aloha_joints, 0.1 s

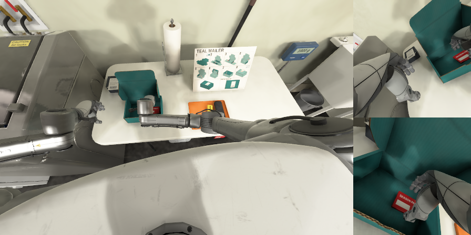R joints 33 6 -68 82 -6 -83 85, 571 71 796, 3 0 -100, 99 -15 3, 66, tips 11 6 134, 26 88 135, 7 89 136, -11 89 132. L joints 47 84 -94 134 0 -54 101, 488 317 946, 7 0 -100, -100 5 -7, 59, tips 12 -13 134, 25 -88 135, 7 -89 135, -11 -89 131. Torso joints 828. Base. Head -13 64. Camera 116 -11 1505, 43 -10 -90, -23 -97 0
[0.813, 1.458, -1.638, 2.346, 0.000, -0.934, 1.762, 0.57, 0.012, -0.013, 0.134, 0.025, -0.088, 0.135, 0.007, -0.089, 0.135, -0.011, -0.089, 0.131, 0.576, 0.098, -1.184, 1.432, -0.113, -1.448, 1.485, 0.64, 0.011, 0.006, 0.134, 0.026, 0.088, 0.135, 0.007, 0.089, 0.136, -0.011, 0.089, 0.132, 0.828, 0.000, 0.000, 0.000, -0.227, 1.112]

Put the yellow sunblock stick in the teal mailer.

[0.813, 1.458, -1.638, 2.346, 0.000, -0.934, 1.762, 0.57, 0.013, -0.014, 0.134, 0.025, -0.088, 0.135, 0.007, -0.089, 0.135, -0.011, -0.089, 0.131, 0.606, 0.112, -1.160, 1.559, -0.079, -1.573, 1.451, 0.59, 0.012, 0.012, 0.134, 0.025, 0.089, 0.135, 0.007, 0.088, 0.136, -0.011, 0.089, 0.132, 0.828, 0.000, 0.000, 0.000, -0.227, 1.112]
